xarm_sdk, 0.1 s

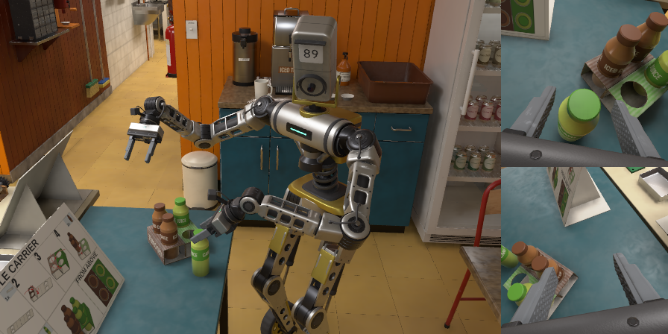R 542 -332 1071, 63 43 -64, 57 -82 0, 65. L 534 19 949, 43 -63 -65, -82 -57 0, 65. Base. Camera 1194 1021 1744, -58 -68 -44, -76 65 1
right.set_servo_cartesian([542.1, -331.7, 1071.1, -179.9, -50.0, 34.4])
right.set_gripper_position(505)
left.set_servo_cartesian([533.6, 18.7, 948.8, 179.6, -49.8, -55.1])
left.set_gripper_position(505)
base.move(0.0, 0.0, 0.0)

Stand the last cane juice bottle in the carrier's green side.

left.set_servo_cartesian([533.6, 18.8, 949.1, 179.6, -49.8, -55.1])
left.set_gripper_position(196)
base.move(-0.1, 0.0, 0.0)
